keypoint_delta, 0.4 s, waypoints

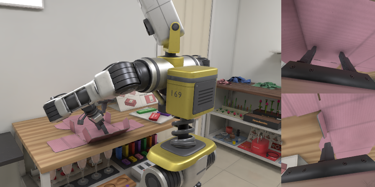R -232 439 1309, -16 97 20, -78 0 -63, 0. L -206 487 1114, 36 89 27, -60 0 80, 75. Base. Camera 505, 0 24 97, 100 -1 0

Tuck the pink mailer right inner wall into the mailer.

R507533492502501496502501497 L503514498496502501502501494 B500500500
